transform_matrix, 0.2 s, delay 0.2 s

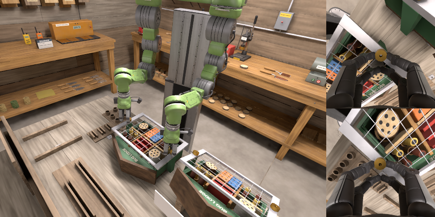R 386 -142 938, 0 0 -100, 84 54 0, 21, tips 19 -19 146, 18 18 146, -18 6 143, -18 -7 143. L 468 172 938, 0 0 -100, 89 45 0, 19, tips 18 18 146, 18 -17 145, -18 -5 142, -18 5 142. Base. Camera 1009 384 1581, -74 -36 -57, -48 88 7
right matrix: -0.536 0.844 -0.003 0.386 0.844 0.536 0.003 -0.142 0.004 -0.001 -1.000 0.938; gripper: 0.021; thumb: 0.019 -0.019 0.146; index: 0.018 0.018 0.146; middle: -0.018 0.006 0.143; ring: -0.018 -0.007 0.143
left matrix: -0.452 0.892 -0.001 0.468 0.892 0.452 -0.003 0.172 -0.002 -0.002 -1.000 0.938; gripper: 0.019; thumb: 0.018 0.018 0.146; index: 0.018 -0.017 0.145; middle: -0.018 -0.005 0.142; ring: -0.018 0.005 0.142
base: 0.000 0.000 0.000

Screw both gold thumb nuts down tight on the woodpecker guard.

right matrix: -0.241 0.971 -0.005 0.381 0.971 0.241 0.003 -0.144 0.004 -0.004 -1.000 0.938; gripper: 0.005; thumb: 0.018 -0.003 0.141; index: 0.018 -0.002 0.138; middle: -0.018 -0.002 0.139; ring: -0.018 0.001 0.139
left matrix: -0.148 0.989 0.001 0.462 0.989 0.148 0.004 0.170 0.004 0.002 -1.000 0.939; gripper: 0.004; thumb: 0.018 -0.005 0.135; index: 0.018 0.014 0.129; middle: -0.018 0.014 0.131; ring: -0.018 -0.013 0.131
